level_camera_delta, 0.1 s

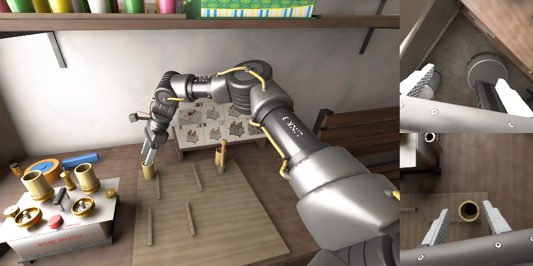R -195 429 530, -40 90 -18, -41 0 91, 58. L -502 260 -57, 0 100 0, 76 0 65, 110. Base. Head -34 32. Camera 541, 0 53 85, 100 0 0

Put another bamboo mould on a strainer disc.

R499501500501500500500 L500500499 B500500500
